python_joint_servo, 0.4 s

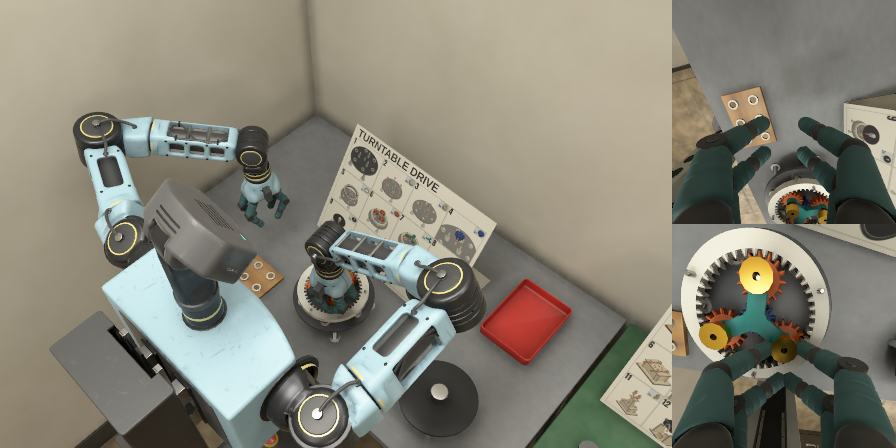R joints 103 9 -113 109 -85 67 -4, 342 29 109, 0 0 -100, 19 -98 0, 20, tips 18 -18 130, 19 18 130, -19 5 126, -19 -5 126. L joints 115 75 -122 123 91 -80 -149, 393 299 150, 0 0 -100, 97 -26 0, 29, tips 18 22 131, 19 -23 131, -19 -22 131, -19 22 131. Torso joints 671. Base. Camera -137 -506 1310, 42 45 -79, 69 -72 -4
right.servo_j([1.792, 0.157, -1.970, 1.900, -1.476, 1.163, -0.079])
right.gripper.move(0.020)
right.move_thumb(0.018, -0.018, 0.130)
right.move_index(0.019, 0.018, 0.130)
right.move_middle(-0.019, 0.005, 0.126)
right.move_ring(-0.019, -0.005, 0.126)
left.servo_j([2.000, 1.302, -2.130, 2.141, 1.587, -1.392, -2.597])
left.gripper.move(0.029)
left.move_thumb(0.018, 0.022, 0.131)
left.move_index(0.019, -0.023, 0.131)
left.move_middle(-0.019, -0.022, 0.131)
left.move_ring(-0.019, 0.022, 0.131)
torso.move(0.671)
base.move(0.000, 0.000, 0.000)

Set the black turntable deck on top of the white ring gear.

right.servo_j([1.803, 0.093, -1.976, 1.827, -1.430, 1.149, 0.934])
right.gripper.move(0.005)
right.move_thumb(0.018, 0.003, 0.121)
right.move_index(0.019, -0.012, 0.115)
right.move_middle(-0.019, -0.012, 0.116)
right.move_ring(-0.019, 0.011, 0.116)
left.servo_j([2.001, 1.302, -2.130, 2.141, 1.588, -1.393, -2.597])
